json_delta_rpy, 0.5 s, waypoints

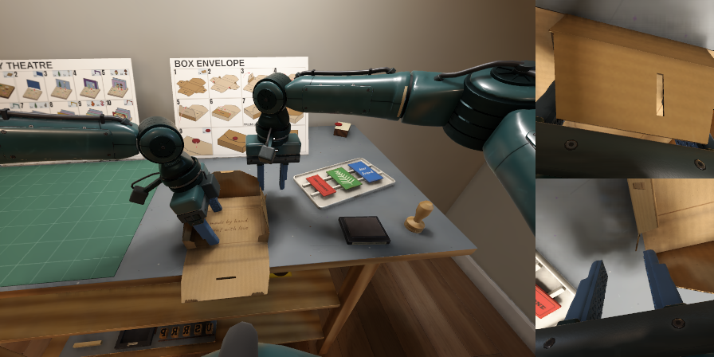R 504 -59 50, 0 1 -100, 1 100 1, 38. L 430 74 15, 0 -26 -97, 100 0 0, 80. Base. Head -6 38. Camera 114 -9 373, 78 -8 -62, -10 -99 0

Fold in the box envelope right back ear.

{"right": {"position": {"x": -1.7, "y": -17.3, "z": -32.3}, "rotation": {"roll": 0.0, "pitch": -0.4, "yaw": 0.8}, "grip": 0.25}, "left": {"position": {"x": -0.3, "y": 0.1, "z": -9.2}, "rotation": {"roll": 0.3, "pitch": -0.3, "yaw": -0.1}}, "base": {"forward": -0.2, "left": 0.1, "turn_left": 0.0}}
